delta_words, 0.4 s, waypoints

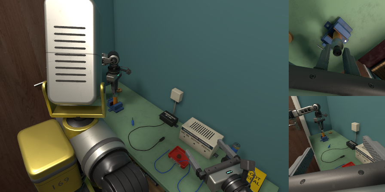R 225 467 370, -31 7 95, 94 -10 32, 110. L -143 623 911, 0 100 0, -29 0 -96, 27. Base. Camera 766, 4 59 81, 100 -6 0

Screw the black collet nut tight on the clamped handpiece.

R right 0 tipaway 0 L ccw 55 B500500500
